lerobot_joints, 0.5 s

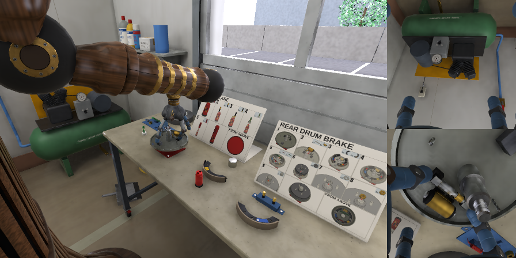R joints 3 73 -98 74 78 -77 -18, 653 155 87, -4 1 -100, -1 100 1, 77, tips 0 -49 178, 116 0 177, 0 48 179, -115 0 177. L joints -59 -62 113 121 47 -105 18, 298 846 378, 17 47 -87, -73 -53 -43, 195, tips 0 110 179, 110 0 179, 0 -110 179, -110 0 179. Torso joints 452. Base. Camera 38 -654 653, 61 64 -47, 73 -69 0
{"right_j1.pos": 3.1, "right_j2.pos": 72.8, "right_j3.pos": -98.3, "right_j4.pos": 73.7, "right_j5.pos": 77.6, "right_j6.pos": -77.5, "right_j7.pos": -17.8, "right_grip.pos": 40, "right_thumb_x.pos": 0.0, "right_thumb_y.pos": -48.7, "right_thumb_z.pos": 178.4, "right_index_x.pos": 116.1, "right_index_y.pos": 0.0, "right_index_z.pos": 176.7, "right_middle_x.pos": 0.4, "right_middle_y.pos": 48.4, "right_middle_z.pos": 178.7, "right_ring_x.pos": -115.2, "right_ring_y.pos": -0.2, "right_ring_z.pos": 177.2, "left_j1.pos": -59.2, "left_j2.pos": -61.7, "left_j3.pos": 113.3, "left_j4.pos": 120.9, "left_j5.pos": 47.4, "left_j6.pos": -104.8, "left_j7.pos": 17.9, "left_grip.pos": 100, "left_thumb_x.pos": 0.0, "left_thumb_y.pos": 109.7, "left_thumb_z.pos": 178.8, "left_index_x.pos": 109.8, "left_index_y.pos": 0.0, "left_index_z.pos": 178.8, "left_middle_x.pos": 0.0, "left_middle_y.pos": -109.8, "left_middle_z.pos": 178.8, "left_ring_x.pos": -109.8, "left_ring_y.pos": 0.0, "left_ring_z.pos": 178.8, "t1.pos": 451.7, "forward.pos": 0.0, "left.pos": 0.0, "turn_left.pos": 0.0}

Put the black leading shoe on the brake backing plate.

{"right_j1.pos": 4.9, "right_j2.pos": 74.0, "right_j3.pos": -97.1, "right_j4.pos": 76.5, "right_j5.pos": 77.5, "right_j6.pos": -78.6, "right_j7.pos": -15.7, "right_grip.pos": 28, "right_thumb_x.pos": 0.0, "right_thumb_y.pos": -37.4, "right_thumb_z.pos": 178.4, "right_index_x.pos": 145.8, "right_index_y.pos": 0.0, "right_index_z.pos": 157.9, "right_middle_x.pos": 0.0, "right_middle_y.pos": 36.0, "right_middle_z.pos": 178.7, "right_ring_x.pos": -146.0, "right_ring_y.pos": -0.2, "right_ring_z.pos": 157.4, "left_j1.pos": -59.2, "left_j2.pos": -61.7, "left_j3.pos": 113.3, "left_j4.pos": 120.9, "left_j5.pos": 47.4, "left_j6.pos": -104.9, "left_j7.pos": 18.0, "left_grip.pos": 100, "left_thumb_x.pos": 0.0, "left_thumb_y.pos": 109.8, "left_thumb_z.pos": 178.8, "left_index_x.pos": 109.9, "left_index_y.pos": 0.0, "left_index_z.pos": 178.8, "left_middle_x.pos": 0.0, "left_middle_y.pos": -109.9, "left_middle_z.pos": 178.8, "left_ring_x.pos": -109.9, "left_ring_y.pos": 0.0, "left_ring_z.pos": 178.8, "t1.pos": 451.7, "forward.pos": 0.0, "left.pos": -0.1, "turn_left.pos": 0.0}
